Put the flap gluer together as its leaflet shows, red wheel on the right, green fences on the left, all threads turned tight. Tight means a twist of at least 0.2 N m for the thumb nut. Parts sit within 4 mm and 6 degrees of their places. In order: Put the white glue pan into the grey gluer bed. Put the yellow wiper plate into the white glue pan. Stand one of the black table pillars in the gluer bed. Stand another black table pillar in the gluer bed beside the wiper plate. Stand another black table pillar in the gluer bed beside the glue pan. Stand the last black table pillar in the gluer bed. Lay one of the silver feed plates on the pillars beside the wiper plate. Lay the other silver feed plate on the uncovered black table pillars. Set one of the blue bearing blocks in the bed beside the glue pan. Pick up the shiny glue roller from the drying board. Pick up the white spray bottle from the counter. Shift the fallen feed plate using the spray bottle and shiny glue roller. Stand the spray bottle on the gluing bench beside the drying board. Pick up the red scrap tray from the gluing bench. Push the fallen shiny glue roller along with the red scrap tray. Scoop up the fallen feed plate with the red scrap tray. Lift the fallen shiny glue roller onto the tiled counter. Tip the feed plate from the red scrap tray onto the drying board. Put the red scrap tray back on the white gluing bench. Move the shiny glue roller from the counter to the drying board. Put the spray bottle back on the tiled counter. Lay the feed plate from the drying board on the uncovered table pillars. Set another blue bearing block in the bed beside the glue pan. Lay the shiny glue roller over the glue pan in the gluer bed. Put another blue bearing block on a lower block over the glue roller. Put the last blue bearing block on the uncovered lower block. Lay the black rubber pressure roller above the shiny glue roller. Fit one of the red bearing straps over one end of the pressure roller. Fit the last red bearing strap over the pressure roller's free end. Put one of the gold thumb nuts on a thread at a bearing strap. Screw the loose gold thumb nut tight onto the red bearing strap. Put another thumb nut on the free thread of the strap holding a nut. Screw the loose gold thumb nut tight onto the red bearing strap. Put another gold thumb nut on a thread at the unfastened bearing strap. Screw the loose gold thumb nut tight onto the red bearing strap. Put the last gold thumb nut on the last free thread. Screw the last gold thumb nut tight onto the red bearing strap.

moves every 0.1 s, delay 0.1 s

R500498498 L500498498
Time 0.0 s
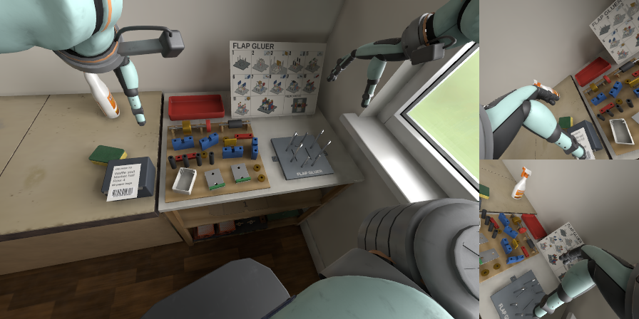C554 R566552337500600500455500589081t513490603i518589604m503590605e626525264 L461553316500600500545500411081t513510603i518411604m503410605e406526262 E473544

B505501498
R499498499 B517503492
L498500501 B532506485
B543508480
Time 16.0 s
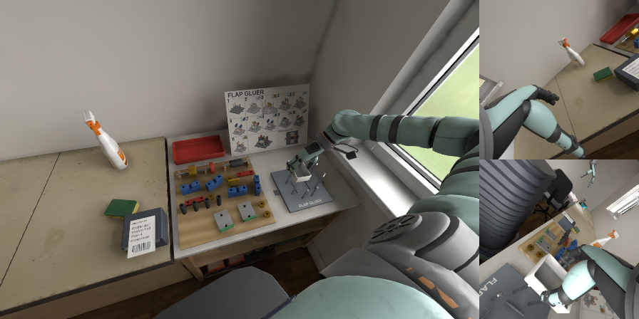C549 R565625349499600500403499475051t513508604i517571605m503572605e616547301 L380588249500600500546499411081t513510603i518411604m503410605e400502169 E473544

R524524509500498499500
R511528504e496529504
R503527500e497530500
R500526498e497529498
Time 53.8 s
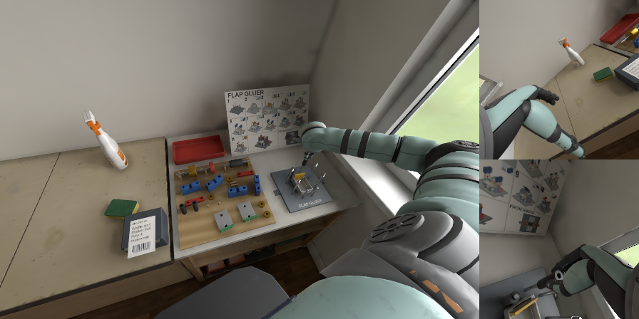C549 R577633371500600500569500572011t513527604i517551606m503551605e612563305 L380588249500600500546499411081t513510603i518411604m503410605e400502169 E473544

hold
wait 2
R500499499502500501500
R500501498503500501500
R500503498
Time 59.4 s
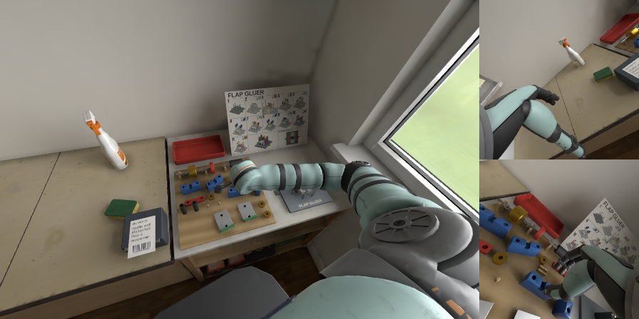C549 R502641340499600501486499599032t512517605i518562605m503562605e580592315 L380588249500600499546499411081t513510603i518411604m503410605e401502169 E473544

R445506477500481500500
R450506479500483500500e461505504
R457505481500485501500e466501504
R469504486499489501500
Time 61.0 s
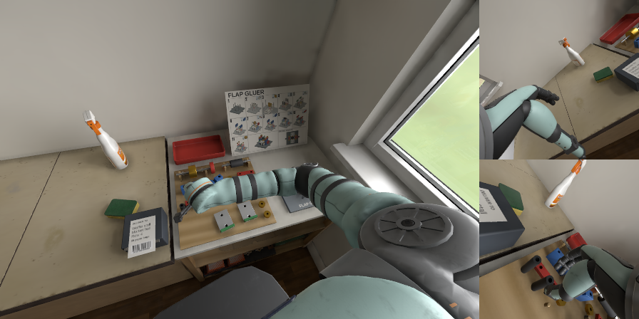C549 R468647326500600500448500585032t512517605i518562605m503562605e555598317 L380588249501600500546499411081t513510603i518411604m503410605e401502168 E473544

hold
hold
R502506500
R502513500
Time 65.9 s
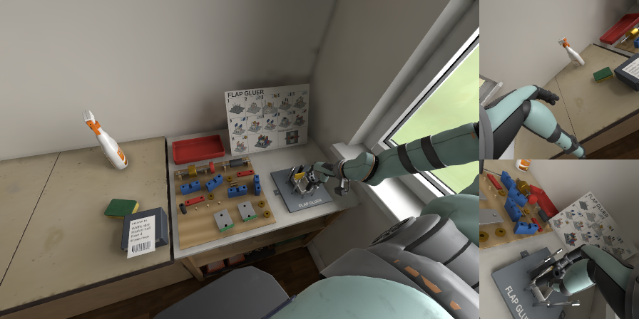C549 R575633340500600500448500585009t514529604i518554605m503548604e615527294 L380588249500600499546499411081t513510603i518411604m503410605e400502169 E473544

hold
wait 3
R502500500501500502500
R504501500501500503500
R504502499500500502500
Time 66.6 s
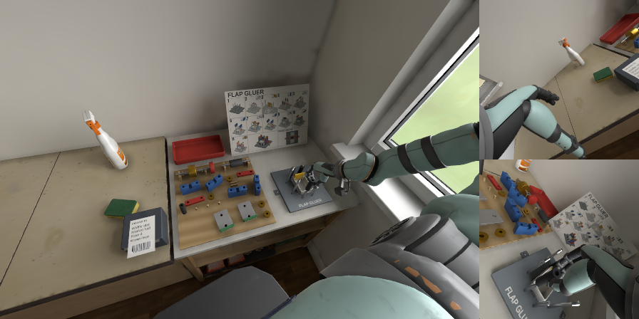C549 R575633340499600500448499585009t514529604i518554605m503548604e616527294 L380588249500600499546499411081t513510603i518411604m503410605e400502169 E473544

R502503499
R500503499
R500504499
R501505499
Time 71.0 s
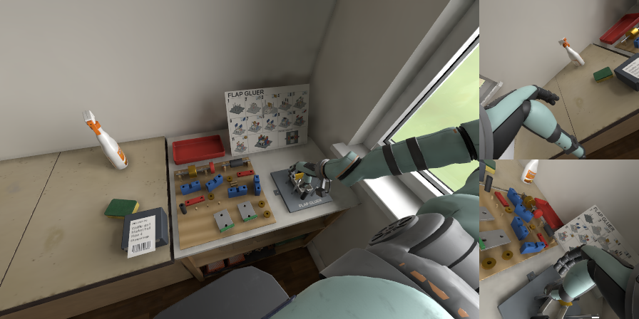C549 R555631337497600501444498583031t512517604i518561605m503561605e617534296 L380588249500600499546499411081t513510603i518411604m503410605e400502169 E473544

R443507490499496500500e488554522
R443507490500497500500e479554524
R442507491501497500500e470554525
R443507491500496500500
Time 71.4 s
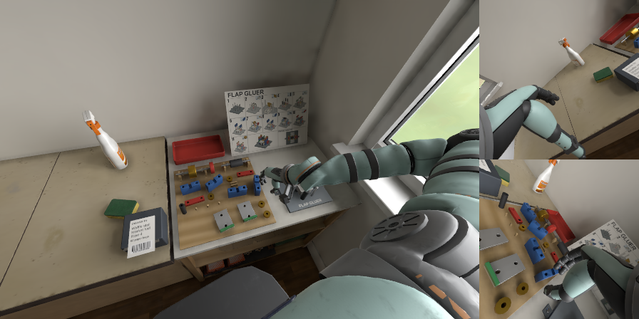C549 R530634333498600500440499580031t512517604i518561605m503561605e611558306 L380588249500600499546499411081t513510603i518411604m503410605e400502169 E473544

R443507490500496500500
R443507490501497500500
R443507491501497500500
R444507491500496500500e447530512
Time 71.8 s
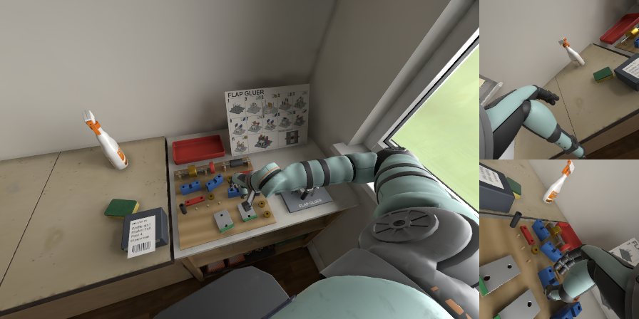C549 R504638329499600500435499576031t512517604i518561605m503561605e593580315 L380588249500600499546499411081t513510603i518411604m503410605e401502168 E473544

R444507490500496500500e445524510
R444508490500497500500e444521505
R444507491500497500500e445517502
R449506492501496500500e450512499
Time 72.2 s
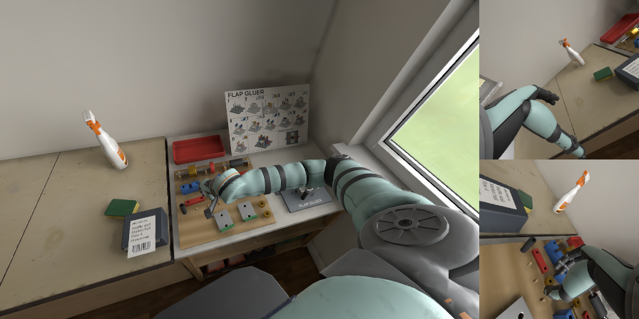C549 R479642326500600499431500573031t512517604i518561605m503561605e569592319 L380588249500600499546499411081t513510603i518411604m503410605e401502168 E473544

R458505493501497501500e458508497
R470503495500498501500
R482502497
R492502499
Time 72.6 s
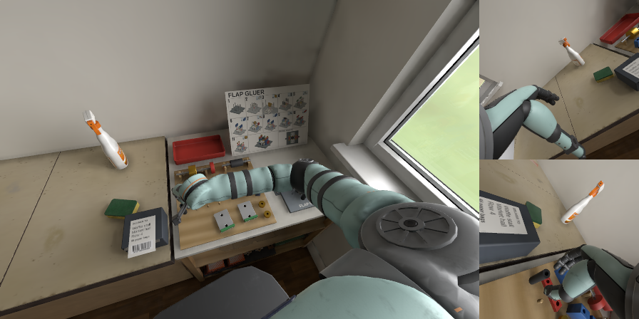C549 R459645323501600500428501569031t512517604i518561605m503561605e550595319 L380588249501600500546499411081t513510603i518411604m503410605e401502169 E473544

R499502500
hold
R502500500
hold
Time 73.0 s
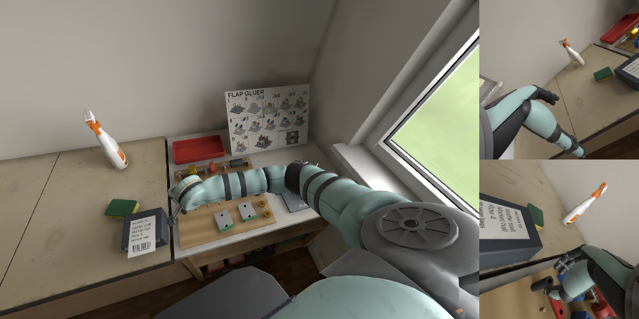C549 R457646322500600500428500569031t512517604i518561605m503561605e548596318 L380588249500600500546499411081t513510603i518411604m503410605e401502169 E473544

hold
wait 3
R502499500
R503499500
hold
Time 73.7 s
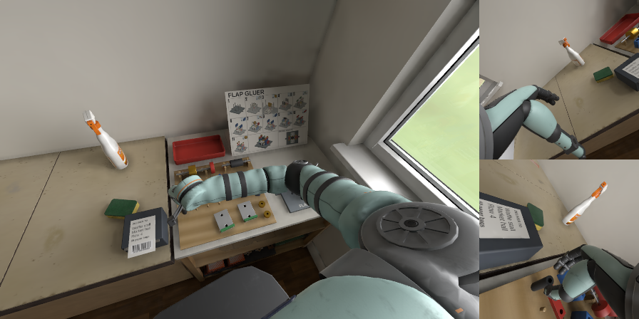C549 R457647323500600500428500569031t512517604i518561605m503561605e548596318 L380588249501600500546499411081t513510603i518411604m503410605e401502169 E473544

hold
hold
R502505499
R502512499
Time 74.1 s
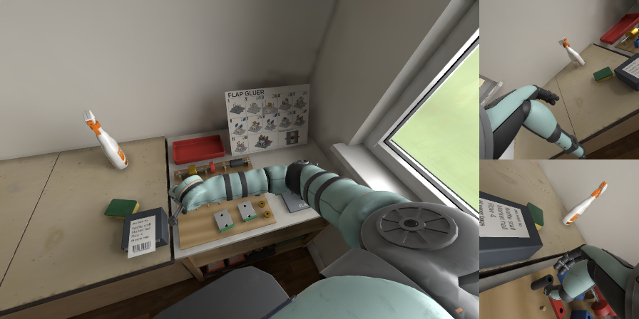C549 R457647323500600500428500569031t512517604i518561605m503561605e548596318 L380588249501600500546499411081t513510603i518411604m503410605e401502169 E473544

R502513499
R502510499t500504500i500497500m500497500
R501505500t500506500i500495500m500495500
Ri500495500
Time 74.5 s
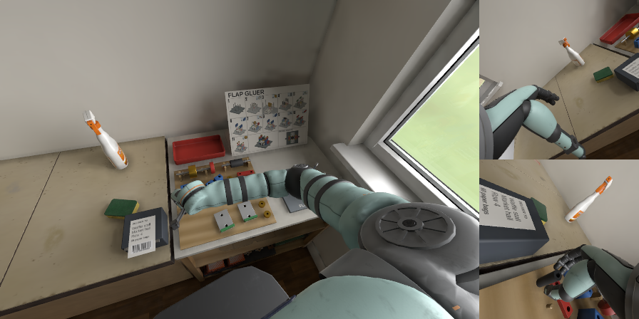C549 R458653322500600500428500569029t512519604i518560605m503560605e549598316 L380588249501600500546499411081t513510603i518411604m503410605e401502169 E473544

Rt500505500i500495500m500495500
Rt500504500i500495500m500495500
Rt500504500i500495500m500495500
Rt500504500i500495500m500495500
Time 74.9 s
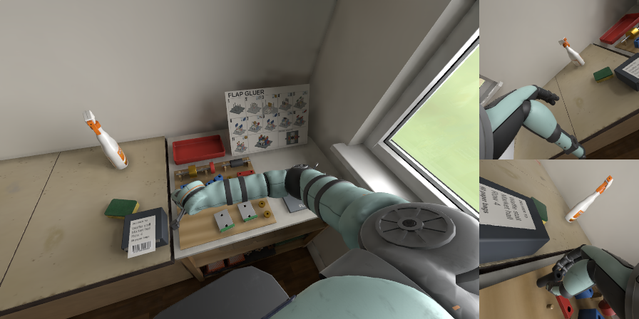C549 R458653323500600500428500569016t513525604i518554605m503554605e548599316 L380588249501600500546499411081t513510603i518411604m503410605e401502169 E473544

Rt500504500i500494500m500495500
Rt500499500i500499500m500495500
Rm500495500
Rt501504499i499496499m500500499
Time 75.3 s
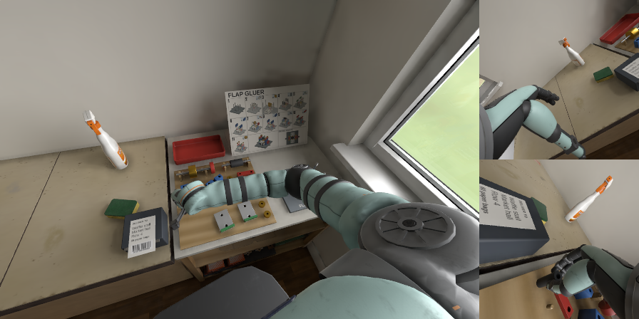C549 R458653323500600500428500569012t512525605i518551606m503549606e548598316 L380588249501600500546499411081t513510603i518411604m503410605e401502169 E473544

Rt501510498i499493498m501500499
R501498499t501508498i499494498
R501490499t500507498
R502481500t500507498m500498499
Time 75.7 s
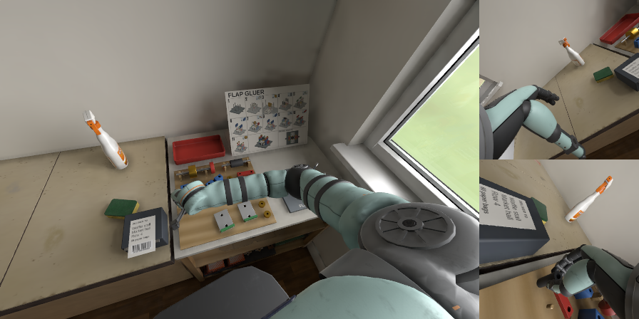C549 R458652322500600500428500569011t513526605i518550606m504549605e548598316 L380588249501600500546499411081t513510603i518411604m503410605e401502168 E473544

R503470500e502488510
R508461501
R525463504t501508498i500494498
R542469507t501509498
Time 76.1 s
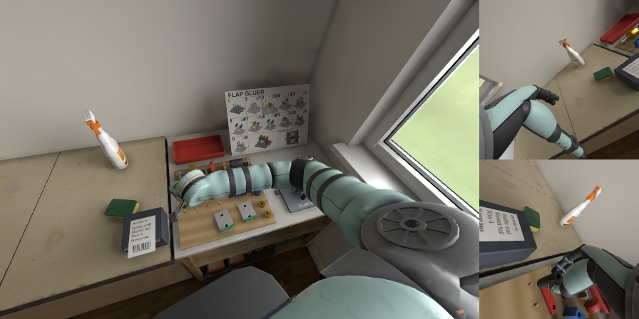C549 R461638323500600500428500569011t512526604i517550606m503549605e550594320 L380588249501600500546499411081t513510603i518411604m503410605e401502168 E473544

R554478508i500493498m500498499
R560486509
R562490510t501509497e561473496
R562493510e561468491
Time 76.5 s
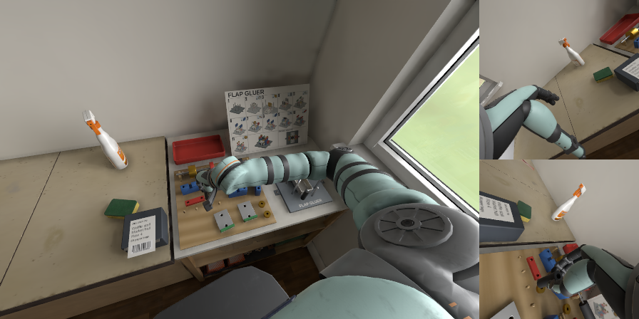C549 R484630327499600500428500569010t512527605i518550606m503549605e572587322 L380588249501600500546499411081t513510603i518411604m503410605e401502168 E473544

R562494510e560464485
R562494509e557459480
R562493510e552452476
R562493510e544447473
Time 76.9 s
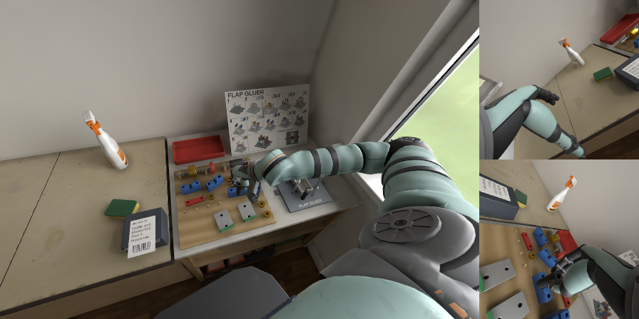C549 R511628331500600500428500569010t512527604i518550606m503549605e598571315 L380588249501600500546499411081t513510603i518411604m503410605e400502169 E473544

R562493509e535442471
R561494509e524439472
R561493509
R561493509
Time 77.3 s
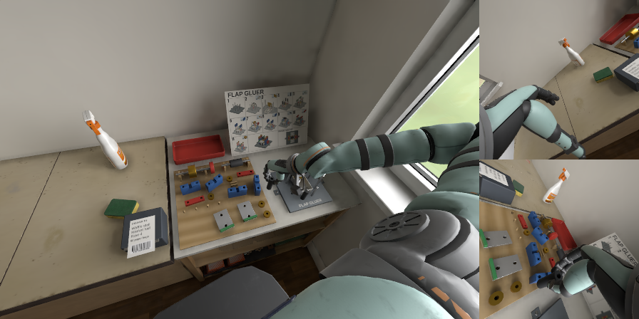C549 R538625336500600500428500569010t512527604i518550606m503549605e614545303 L380588249500600500546499411081t513510603i518411604m503410605e400502169 E473544

R560493510
R560494510500500500500
R561497509
R560501508
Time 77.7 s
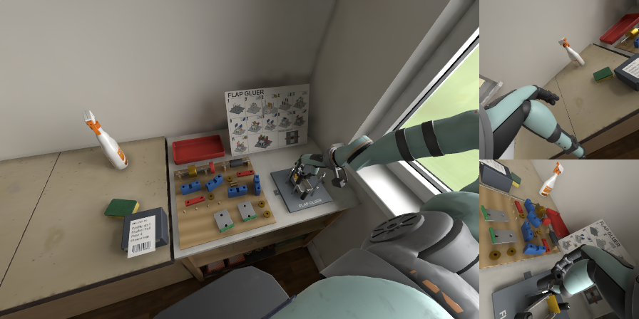C549 R565623340500600500427500569010t512527604i518550606m503549605e615524293 L380588249501600500546499411081t513510603i518411604m503410605e400502169 E473544

R550511505
R539520503
R521521502
R506518500
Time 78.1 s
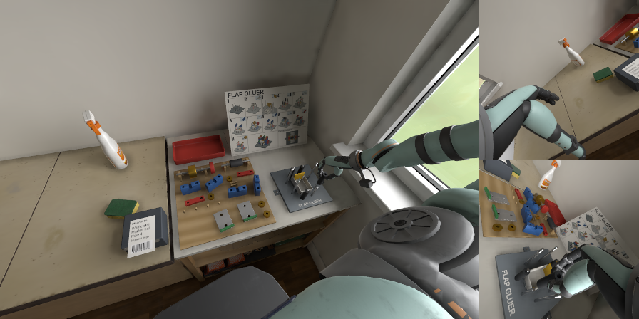C549 R585629343499600500428499569010t512527604i518550606m503549605e616524290 L380588249500600500546499411081t513510603i518411604m503410605e400502169 E473544

R500509499
R499501499
hold
hold
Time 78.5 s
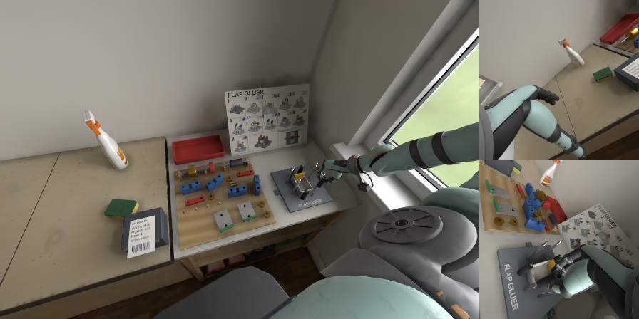C549 R586633343500600500428500569010t512527604i518550606m503549605e617527292 L380588249500600499546499411081t513510603i518411604m503410605e400502169 E473544

hold
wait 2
R499498499
hold
hold
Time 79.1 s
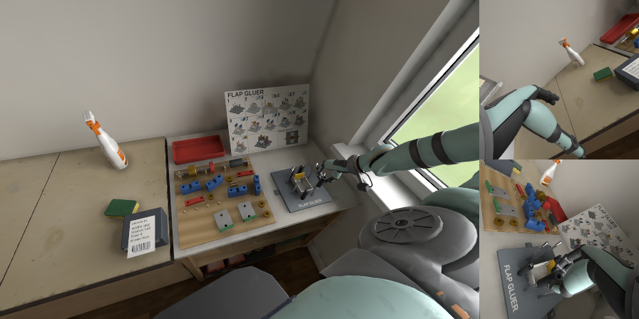C549 R585633343500600500428500569010t512527604i518550606m503549605e617527293 L380588249500600499546499411081t513510603i518411604m503410605e400502169 E473544

hold
Rt502509498
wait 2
R500501499499500501500
R500503499
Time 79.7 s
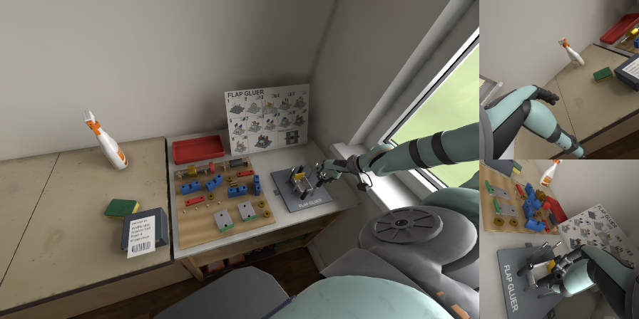C549 R585633343500600500428500569010t513527604i518550606m503549605e617527293 L380588249500600499546499411081t513510603i518411604m503410605e400502169 E473544

R500503499
R500503499
R500503499
R500503499
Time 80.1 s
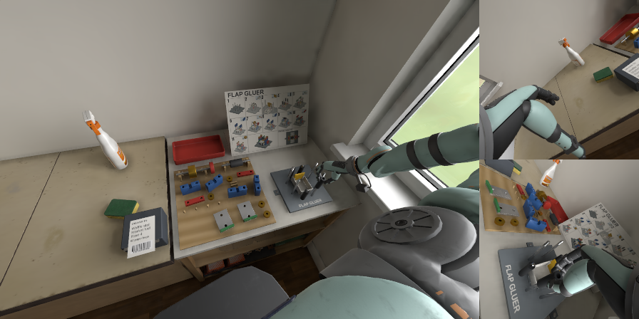C549 R585635343499600499428500569010t513527604i518550606m503549605e617529294 L380588249500600499546499411081t513510603i518411604m503410605e400502169 E473544

R500504499
R500504499
hold
hold
